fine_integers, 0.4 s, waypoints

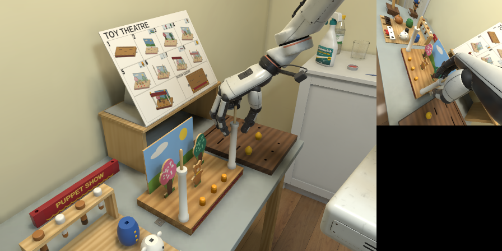R 526 3 154, 6 1 -100, 64 77 5, 36, tips 21 37 176, 34 95 178, 9 95 178, -14 58 87, -31 57 79. Base. Camera 73 630 610, 62 -60 -50, -70 -71 -2
52598,306,15395,10438,29051,440,3609,2129,3749,17644,3408,9498,17811,891,9479,17791,-1443,5797,8746,-3089,5652,7901,0,0,0

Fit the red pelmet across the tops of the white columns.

52670,225,15811,10440,29053,437,3644,2150,3761,17644,3391,9563,17811,902,9541,17790,-1444,5774,9244,-3023,5599,8320,2,-3,0
